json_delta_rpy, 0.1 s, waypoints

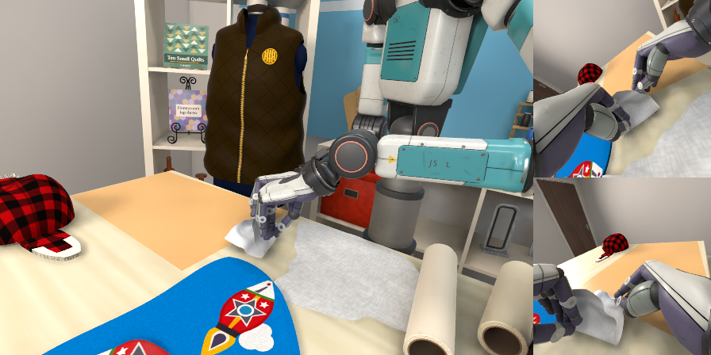R 397 118 820, 45 66 -60, 86 -49 11, 0, tips 15 47 121, 21 53 121, 3 49 124, -13 48 120, -28 50 106. L 372 199 829, 11 -8 -99, -86 50 -13, 0, tips 15 -43 123, 21 -54 121, 4 -51 123, -13 -51 120, -28 -54 107. Camera 481 741 1122, -15 -93 -32, -99 14 6

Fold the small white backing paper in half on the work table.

{"right": {"position": {"x": 0.0, "y": 0.4, "z": 0.2}, "rotation": {"roll": 0.1, "pitch": 0.0, "yaw": 0.9}, "thumb": {"thumb_x": 8.8, "thumb_y": 39.4, "thumb_z": -30.4}, "index": {"index_x": -2.0, "index_y": -24.2, "index_z": -12.0}, "middle": {"middle_x": 2.6, "middle_y": -15.4, "middle_z": -9.0}, "ring": {"ring_x": 0.0, "ring_y": 0.7, "ring_z": 0.0}, "little": {"little_x": 0.1, "little_y": 0.4, "little_z": 0.1}}, "left": {"position": {"x": 9.4, "y": -3.6, "z": -22.5}, "rotation": {"roll": 1.0, "pitch": 1.8, "yaw": 0.2}, "thumb": {"thumb_x": 3.4, "thumb_y": -25.6, "thumb_z": -14.2}, "index": {"index_x": -1.0, "index_y": 12.8, "index_z": -5.0}, "middle": {"middle_x": 1.0, "middle_y": 7.6, "middle_z": -4.1}, "ring": {"ring_x": 0.0, "ring_y": -0.1, "ring_z": 0.0}, "little": {"little_x": 0.1, "little_y": -0.4, "little_z": 0.0}}}
